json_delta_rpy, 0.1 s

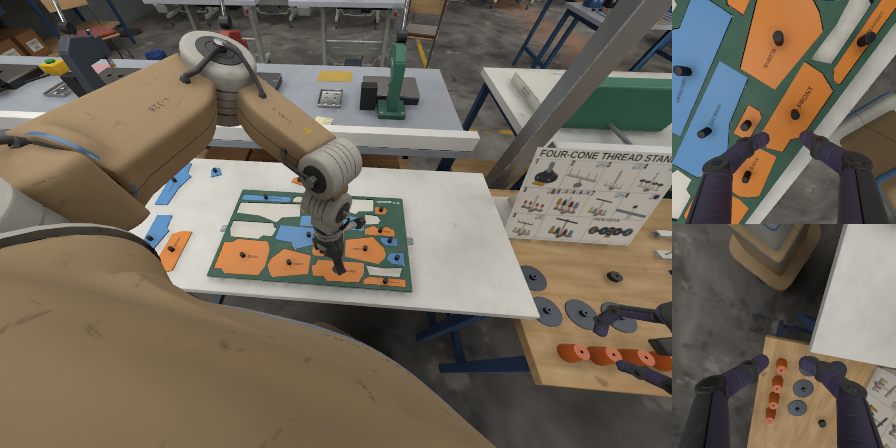R 328 -359 180, 0 1 -100, 84 54 0, 34, tips 0 -26 146, 0 25 146. L 291 160 69, 2 1 -100, -54 -84 -1, 34, tips 0 26 146, 0 -25 147. Base. Head 28 56. Camera 81 31 603, 49 26 -83, 47 -88 0

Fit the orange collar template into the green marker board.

{"left": {"position": {"x": -6.5, "y": 29.4, "z": 0.4}, "rotation": {"roll": 0.3, "pitch": 0.1, "yaw": 6.5}}}
